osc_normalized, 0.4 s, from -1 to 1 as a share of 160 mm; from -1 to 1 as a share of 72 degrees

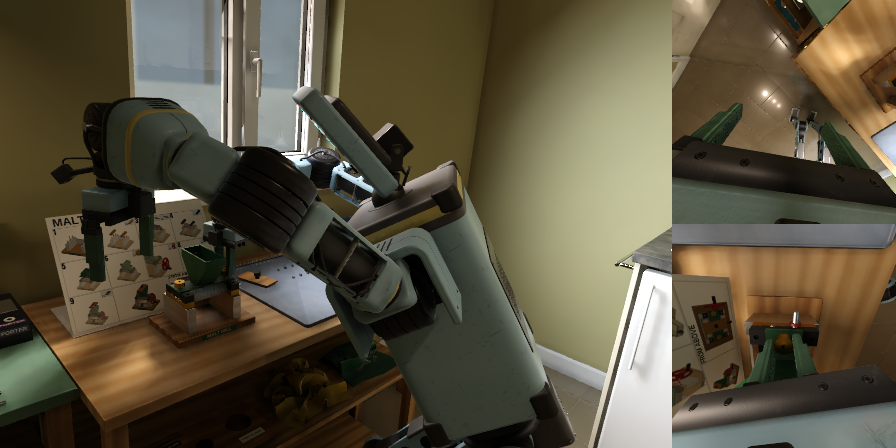R 560 -121 141, 0 0 -100, -96 29 0, 24. L 506 351 338, 0 0 -100, 0 -100 0, 110. Base. Camera 32 978 627, 20 -94 -28, -97 -23 7

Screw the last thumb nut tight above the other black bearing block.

[-0.005, -0.001, 0.000, 0.000, 0.000, 0.309, 0.28, 0.000, 0.000, 0.000, 0.000, 0.000, 0.000, -1.00, 0.000, 0.000, 0.000]
